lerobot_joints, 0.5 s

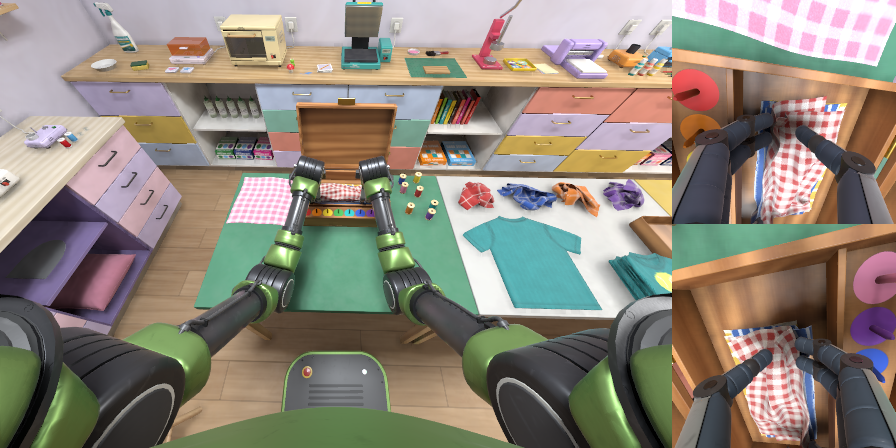R joints -12 29 83 -13 -66 -163, 721 -115 854, 14 0 -99, -99 8 -14, 24, tips 0 -21 146, 12 20 146, -12 20 147. L joints -15 31 80 -13 -65 -163, 723 77 853, 14 0 -99, 99 2 14, 24, tips 0 21 145, 12 -20 146, -12 -20 146. Torso joints 538. Base. Head 0 55. Camera 107 0 1532, 57 0 -82, 0 -100 0
{"right_j1.pos": -11.7, "right_j2.pos": 29.5, "right_j3.pos": 82.9, "right_j4.pos": -12.8, "right_j5.pos": -65.9, "right_j6.pos": -163.1, "right_grip.pos": 19, "right_thumb_x.pos": 0.0, "right_thumb_y.pos": -21.3, "right_thumb_z.pos": 145.6, "right_index_x.pos": 11.5, "right_index_y.pos": 20.1, "right_index_z.pos": 146.4, "right_middle_x.pos": -11.5, "right_middle_y.pos": 20.0, "right_middle_z.pos": 146.6, "left_j1.pos": -15.1, "left_j2.pos": 31.0, "left_j3.pos": 80.3, "left_j4.pos": -13.3, "left_j5.pos": -64.8, "left_j6.pos": -163.2, "left_grip.pos": 19, "left_thumb_x.pos": 0.0, "left_thumb_y.pos": 21.4, "left_thumb_z.pos": 145.4, "left_index_x.pos": 11.5, "left_index_y.pos": -20.0, "left_index_z.pos": 146.5, "left_middle_x.pos": -11.5, "left_middle_y.pos": -19.8, "left_middle_z.pos": 146.4, "t1.pos": 537.7, "forward.pos": 0.0, "left.pos": 0.0, "turn_left.pos": 0.0, "pan.pos": -0.1, "tilt.pos": 55.1}

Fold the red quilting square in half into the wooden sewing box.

{"right_j1.pos": -11.7, "right_j2.pos": 30.5, "right_j3.pos": 87.9, "right_j4.pos": -12.3, "right_j5.pos": -71.8, "right_j6.pos": -164.5, "right_grip.pos": 19, "right_thumb_x.pos": 0.0, "right_thumb_y.pos": -21.7, "right_thumb_z.pos": 145.5, "right_index_x.pos": 11.5, "right_index_y.pos": 19.7, "right_index_z.pos": 146.3, "right_middle_x.pos": -11.5, "right_middle_y.pos": 19.7, "right_middle_z.pos": 146.6, "left_j1.pos": -15.2, "left_j2.pos": 32.0, "left_j3.pos": 85.3, "left_j4.pos": -12.7, "left_j5.pos": -70.7, "left_j6.pos": -164.6, "left_grip.pos": 19, "left_thumb_x.pos": 0.0, "left_thumb_y.pos": 21.9, "left_thumb_z.pos": 145.7, "left_index_x.pos": 11.5, "left_index_y.pos": -19.6, "left_index_z.pos": 146.4, "left_middle_x.pos": -11.5, "left_middle_y.pos": -19.7, "left_middle_z.pos": 146.4, "t1.pos": 537.7, "forward.pos": 0.0, "left.pos": 0.0, "turn_left.pos": 0.0, "pan.pos": -0.1, "tilt.pos": 55.0}
